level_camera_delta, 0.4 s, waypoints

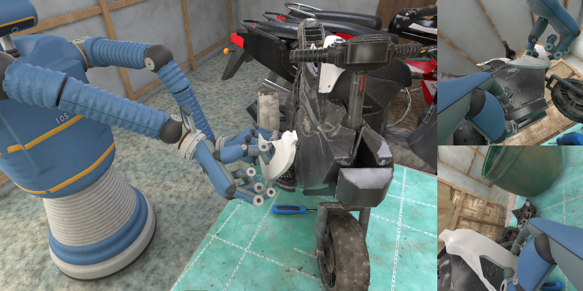R 108 503 532, 99 11 8, 1 55 -83, 22, tips 29 41 176, 31 106 178, 11 72 101, -19 69 90. L 161 655 753, 83 30 -47, -27 95 14, 17, tips 27 -51 198, 37 -93 197, 8 -95 198, -22 -94 193. Camera 783, -5 60 80, 100 8 0

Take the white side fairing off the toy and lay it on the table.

R447523477467466524485t502520493i503480492m500500500r500500500 L533498458500476501485t504462486i500513495m500506498r500501500
